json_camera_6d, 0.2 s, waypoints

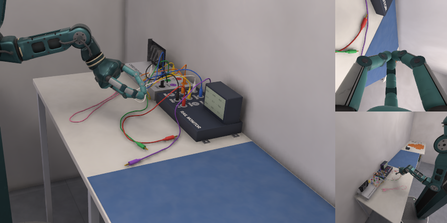R -82 -55 1283, 83 54 -15, 25 -60 -76, 0, tips 0 -8 154, 8 4 154, -7 4 154. Base. Camera 677, 6 -89 -45
{"arm": {"position": [-0.082, -0.055, 1.283], "rotation": [0.502, -0.593, 0.630, 0.250, -0.598, -0.761], "gripper": 0.000, "thumb": [0.000, -0.008, 0.154], "index": [0.008, 0.004, 0.154], "middle": [-0.007, 0.004, 0.154]}, "base": [0.000, 0.000, 0.000]}

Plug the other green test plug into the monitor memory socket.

{"arm": {"position": [-0.095, -0.035, 1.272], "rotation": [0.687, -0.658, 0.307, 0.038, -0.389, -0.921], "gripper": 0.000, "thumb": [0.000, -0.002, 0.151], "index": [0.002, 0.001, 0.150], "middle": [0.001, 0.000, 0.150]}, "base": [0.000, 0.000, 0.000]}
